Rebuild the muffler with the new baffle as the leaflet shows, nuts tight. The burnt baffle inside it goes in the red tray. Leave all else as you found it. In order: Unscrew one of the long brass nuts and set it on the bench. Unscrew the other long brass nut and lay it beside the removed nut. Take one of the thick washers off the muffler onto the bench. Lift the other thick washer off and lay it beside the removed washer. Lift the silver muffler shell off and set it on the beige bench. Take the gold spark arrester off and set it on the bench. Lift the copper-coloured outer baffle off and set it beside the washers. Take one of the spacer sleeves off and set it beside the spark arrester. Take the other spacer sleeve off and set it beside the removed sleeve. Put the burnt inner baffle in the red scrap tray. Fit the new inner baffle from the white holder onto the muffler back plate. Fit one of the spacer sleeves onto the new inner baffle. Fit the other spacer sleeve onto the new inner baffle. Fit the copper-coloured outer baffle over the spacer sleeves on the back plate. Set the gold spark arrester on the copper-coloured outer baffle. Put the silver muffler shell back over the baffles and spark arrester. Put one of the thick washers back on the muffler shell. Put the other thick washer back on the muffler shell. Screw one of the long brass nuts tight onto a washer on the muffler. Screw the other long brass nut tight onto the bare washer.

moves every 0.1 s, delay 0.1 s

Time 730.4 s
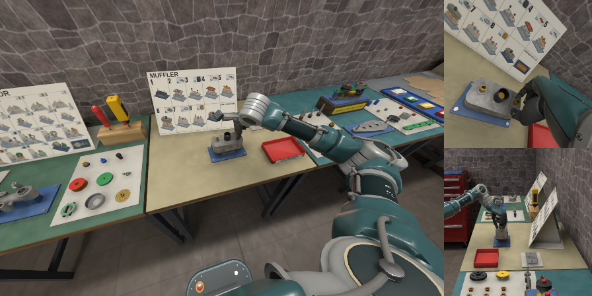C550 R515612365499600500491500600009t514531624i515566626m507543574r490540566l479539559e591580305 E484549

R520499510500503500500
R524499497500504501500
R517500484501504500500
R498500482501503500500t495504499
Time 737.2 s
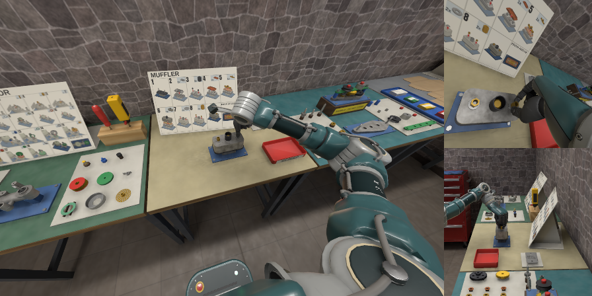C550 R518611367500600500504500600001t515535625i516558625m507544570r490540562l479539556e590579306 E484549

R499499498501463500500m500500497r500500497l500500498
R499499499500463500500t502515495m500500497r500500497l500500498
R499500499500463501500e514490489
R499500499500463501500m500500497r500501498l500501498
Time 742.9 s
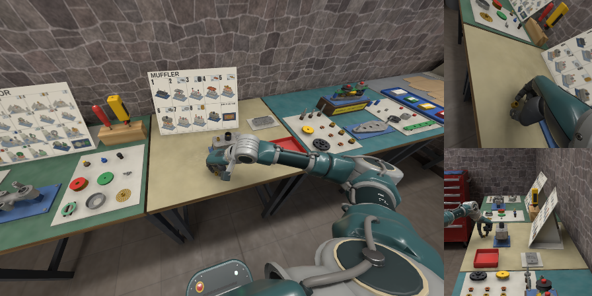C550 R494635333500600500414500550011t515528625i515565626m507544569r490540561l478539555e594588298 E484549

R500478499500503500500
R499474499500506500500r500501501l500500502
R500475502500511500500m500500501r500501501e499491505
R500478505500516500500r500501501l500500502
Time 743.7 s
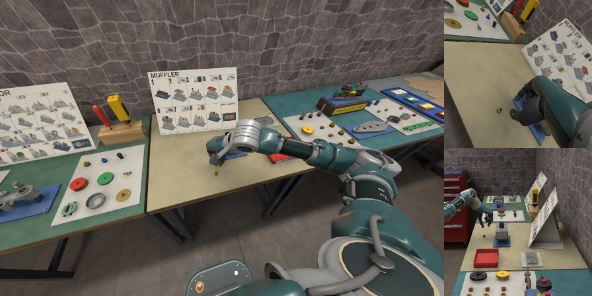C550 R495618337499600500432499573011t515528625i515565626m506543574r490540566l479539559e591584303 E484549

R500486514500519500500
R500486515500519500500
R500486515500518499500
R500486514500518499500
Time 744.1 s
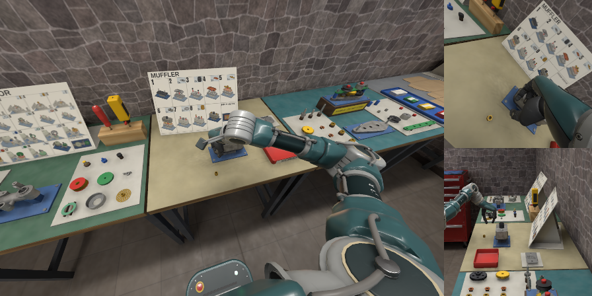C550 R495612343499600500455500589011t515528625i515565626m506543574r490540566l479539559e586585307 E484549

R500486514501518500500
R501486515501518500500
R501486515500519500500e484493512
R500486514500519499500
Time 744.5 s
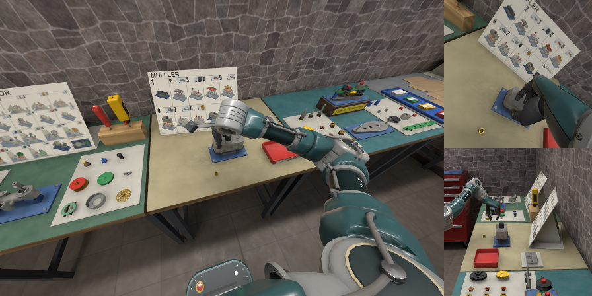C550 R496606351499600501485499599011t515528625i515565626m506543574r490540566l479539559e577583314 E484549

R500487515500518499500
R500489515500518500500
R501496514500518500500
R500506512500517499500e489497506
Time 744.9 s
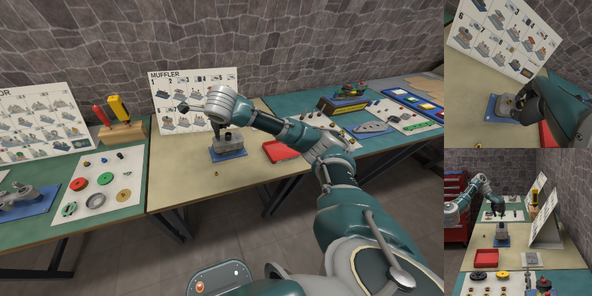C550 R497601357499600500509500600011t515528625i515565626m506543574r490540566l479539559e571581317 E484549

R500519507501511499500e497497502
R499526502501505500500e503503498
R500524498500502500500
R500517498
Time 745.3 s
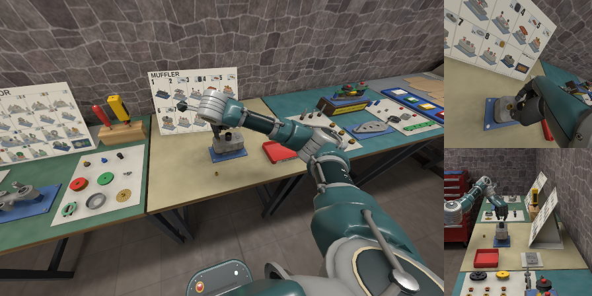C550 R497608361500600501526500596011t515528625i515565626m506543574r490540566l479539559e568581318 E484549

R499508499
hold
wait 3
Rt500506500i500494500
hold
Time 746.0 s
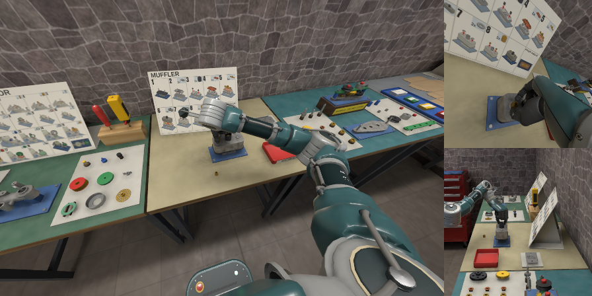C550 R497612361500600500527500596011t515528625i515565626m506543574r490540566l479539559e568583317 E484549

R499500498t500506500i500494500
Rt501506500i501494500
Rt501501500
Rt501506498i501493498m500500499
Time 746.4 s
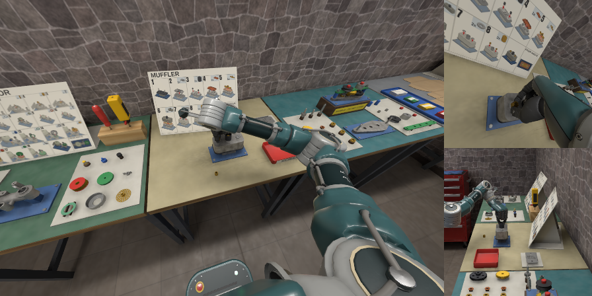C550 R497612361500600500527500596002t515534625i516559626m506543574r490540566l479539559e568583317 E484549

Rt501512496i502487495m500500497r500500497l500500497
Rt502517494i503483493l501500497
R499499499500494500500m500500497r500500497
R499498499500483500500t502517494i503483493m500500497r500500497l501501498
R499498499501476500500m500500497r500500497l501500498
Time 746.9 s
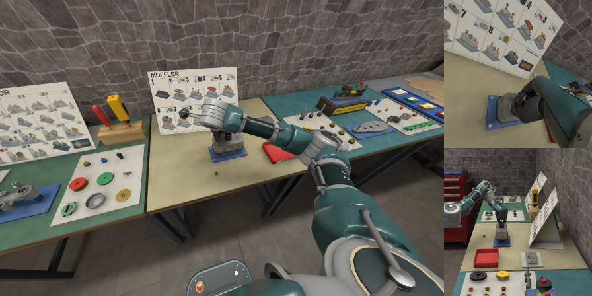C550 R497612361500600500520500598001t515535625i517558626m506544571r490540563l479539557e569583317 E484549

R499499498501474500500m500500497r500500497l500500498
R498498498500473500500m500500497r500500497l500500498
R498498499500473500500
R499499499500473501500m500500497r500501497l500501498e520492490
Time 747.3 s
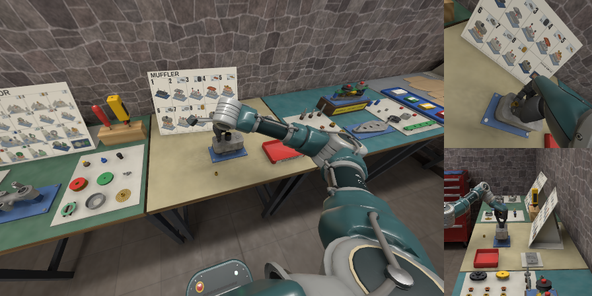C550 R496612361501600500476500597000t515535624i517558626m506544567r491540559l479540554e579581312 E484549

R499499498500474501500
R499499498500474500500m500500497l500501498
R499499498500473500500m500501498r499501499
R499499499500476500500
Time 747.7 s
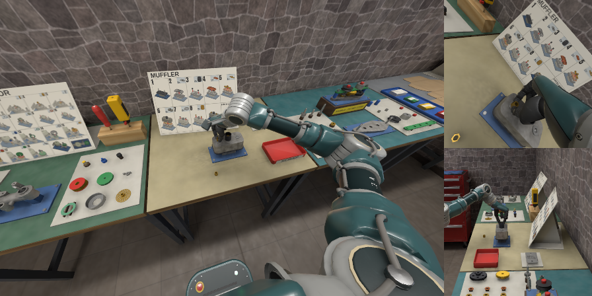C550 R496613361500600500440500580000t514536624i517558626m506544564r490541557l479541552e585578309 E484549

R499499499500482500500
R499499498501489501500m500500499r500502499l500501499
R499499498501495501500
hold
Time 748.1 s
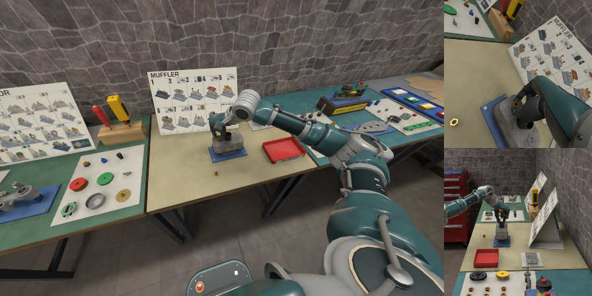C550 R496613361499600501426499568001t514535624i517558626m506545563r490542556l478542551e587578308 E484549

hold
Rt502513496i501487496
Rt501504499i500496499
Rt500499500i500501500
R499499499t500499500
Rt501498500i501501500
Rt500498500i500502500
Rt501496500i500504500
hold
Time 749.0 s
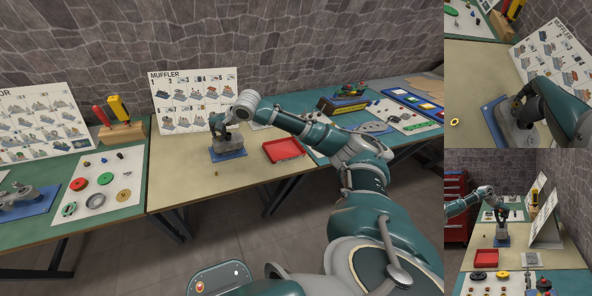C550 R496612361499600501426499567005t514532625i517560626m506545563r490543556l478542550e587578308 E484549

Rt500498500i499502500m500499505r500498504l500498504
Rm500499504r500499504l500499503
R500499500t500501500m500499508r500498507l501498506
R504499503m500500504l500499502
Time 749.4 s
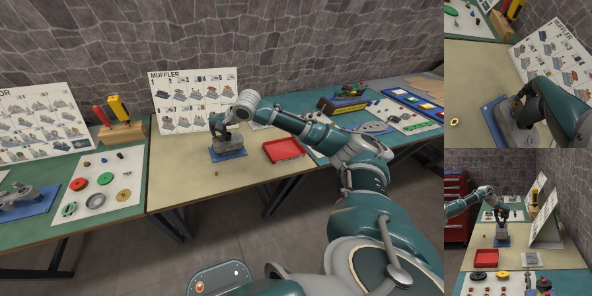C550 R496612361499600501426499567009t514529625i516563626m506544566r490542559l478541554e587578308 E484549

R508499506m500500503r500500504l500500502
R510499502m500500502r500500502l500500502
R507499494499501499500m500500502r500500502
R496499485500503499500m500500502
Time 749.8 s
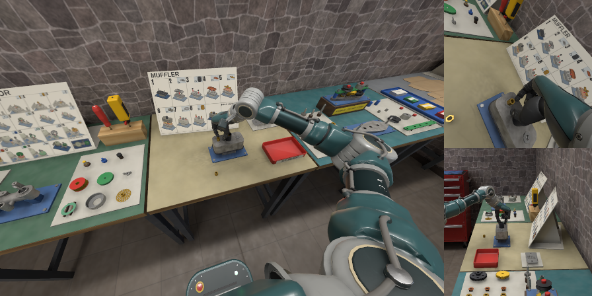C550 R500612363499600501426499568008t514530625i516563626m506543571r490541564l478540557e589577307 E484549

R484499481500503500500m500500502r500500502l500500502
R478500491500503500500i500498499m500500502
R481500506500503500500i501494498m500500502l501500501
R497499518500503500500i500498499
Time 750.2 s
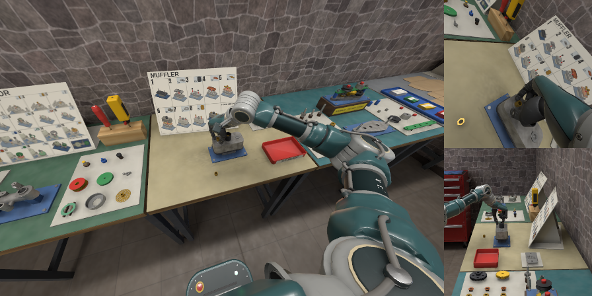C550 R494612359500600501430499571008t514530625i515564626m506543573r490541566l478540559e584579310 E484549

R514500519500503500500
R522500506500504500500t497502499i500501500
R520500492500504500500t492506498
R500500480500503500500e508497495
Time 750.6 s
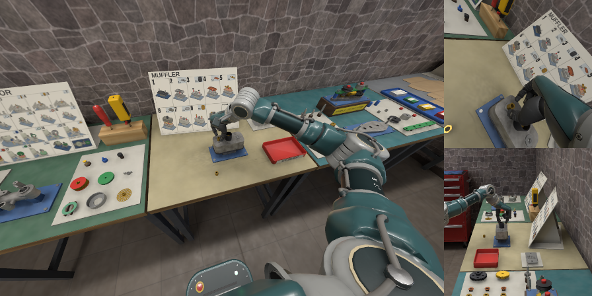C550 R499612364500600500434500575009t516529625i515563625m506543574r490541566l479540559e588578308 E484549

R483499479501503500500t500501500
R476499493500503500500t501499500i500499500
R481499508500503499500i501494499
R500499518500503499500
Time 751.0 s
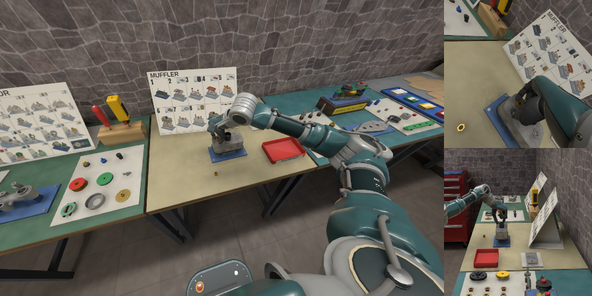C550 R493612359500600500437499578008t515531624i515564625m506543574r490541566l479540559e583579311 E484549

R517500517500503500500i500499500
R523500503501504500500
R520500490501504500500t491504500
R499500481500503500500
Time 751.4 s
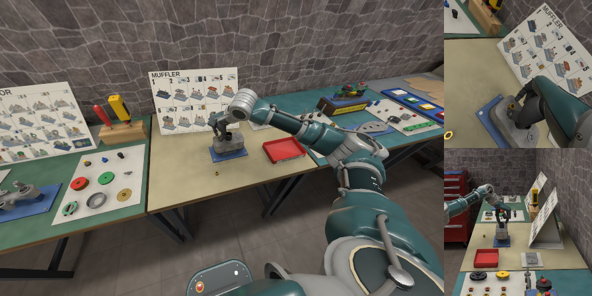C550 R499612364500600501441500581011t518527624i515563625m506543574r490541566l479540559e587578309 E484549

R481499482500503500500t499501500
R475499495500503500500
R481499508500502500500
R502498517500503500500
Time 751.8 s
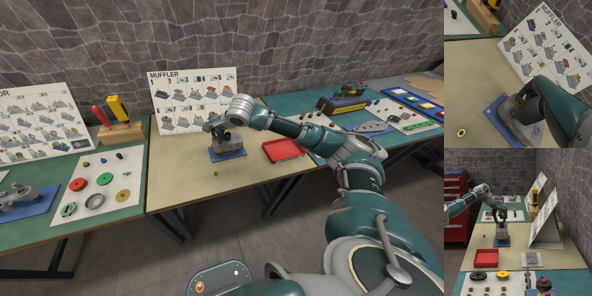C550 R493612359500600501445499584008t515530624i515564625m506543574r490541566l479540559e582580311 E484549

R519500515500504500500e510494495
R524500501500504500500
R517500489501503500500t492504499
R496500481500503500500
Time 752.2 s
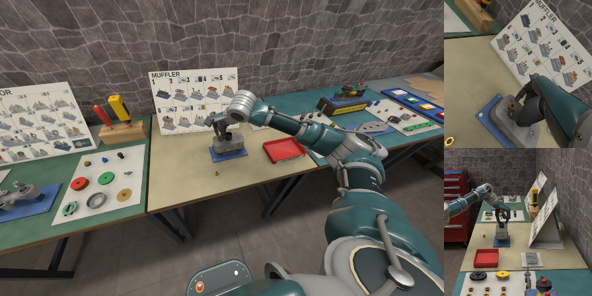C550 R499612364500600500449499586010t517528625i515563625m506543574r490541566l479540559e586578310 E484549

R479499483500503499500t500501500
R476499498500503499500
R483499510500503500500
R504499517500503500500
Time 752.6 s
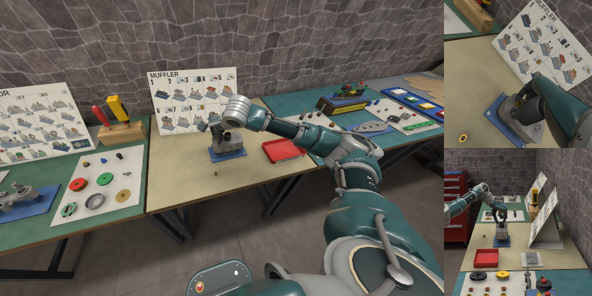C550 R494612359500600501453500588008t515530624i515564626m506543574r490541566l479540559e582579311 E484549

R521500513500503500500
R524500499500504500500
R516500487501504500500t492504499
R494499481500503500500
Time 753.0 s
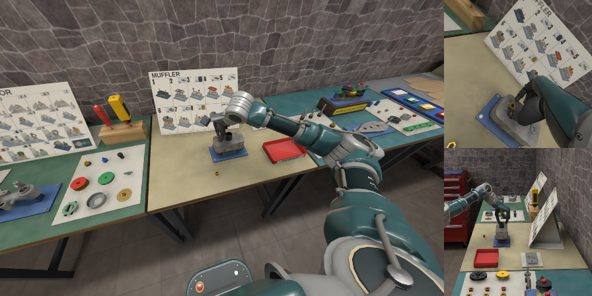C550 R499612363500600500458500591010t517528625i515563625m506543574r490541566l479540559e585579310 E484549

R478498485500503500500
R476499500500503500500e482501512
R484500512500503499500
R506499517500503499500
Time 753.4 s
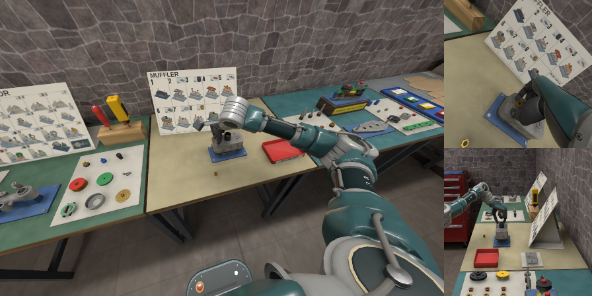C550 R494612359499600500462499593008t514531624i515564626m506543574r490541566l479540559e581580312 E484549

R522499511500503500500t501500500
R524499497501504500500
R515500485501504500500t492504499
R492500481500503500500
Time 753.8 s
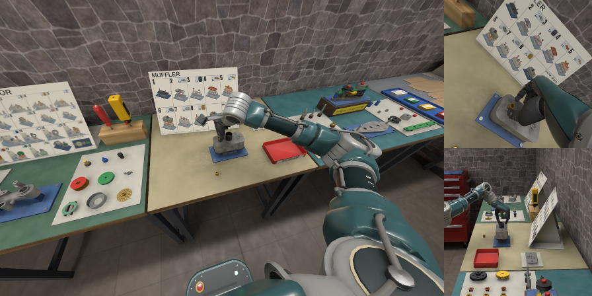C550 R500612362500600501468499595009t516529625i515563625m506543574r490541566l479540559e585579310 E484549

R476499488500503500500t499501500
R476499503500503500500
R486500513500503499500
R508499515500503500500
